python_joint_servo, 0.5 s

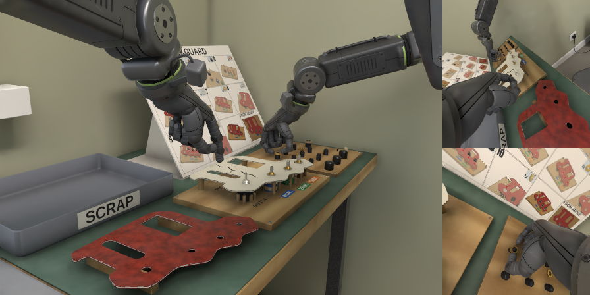R joints 66 39 -88 80 58 -53 44, 586 -188 5, -21 2 -98, 97 11 -21, 12, tips 15 22 90, 14 56 92, 5 37 62, -8 33 56, -17 33 50. L joints 84 71 -105 129 80 -41 -10, 384 177 104, -1 5 -100, -38 92 5, 0, tips 27 -66 80, 24 -92 102, 5 -33 54, -8 -32 50, -19 -32 46. Torso joints 792. Base. Camera -68 461 273, 78 -57 -26, -59 -81 1
right.servo_j([1.151, 0.689, -1.532, 1.394, 1.009, -0.923, 0.770])
right.gripper.move(0.012)
right.move_thumb(0.015, 0.022, 0.090)
right.move_index(0.014, 0.056, 0.092)
right.move_middle(0.005, 0.037, 0.062)
right.move_ring(-0.008, 0.033, 0.056)
right.move_little(-0.017, 0.033, 0.050)
left.servo_j([1.461, 1.239, -1.834, 2.253, 1.395, -0.723, -0.178])
left.gripper.move(0.000)
left.move_thumb(0.027, -0.066, 0.080)
left.move_index(0.024, -0.092, 0.102)
left.move_middle(0.005, -0.033, 0.054)
left.move_ring(-0.008, -0.032, 0.050)
left.move_little(-0.019, -0.032, 0.046)
torso.move(0.792)
base.move(0.000, 0.000, 0.000)

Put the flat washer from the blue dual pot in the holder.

right.servo_j([1.194, 0.755, -1.511, 1.564, 0.984, -0.975, 0.792])
right.gripper.move(0.014)
right.move_thumb(0.014, 0.021, 0.090)
right.move_index(0.013, 0.058, 0.092)
right.move_little(-0.018, 0.033, 0.051)
left.move_ring(-0.008, -0.032, 0.049)
left.move_little(-0.018, -0.032, 0.046)
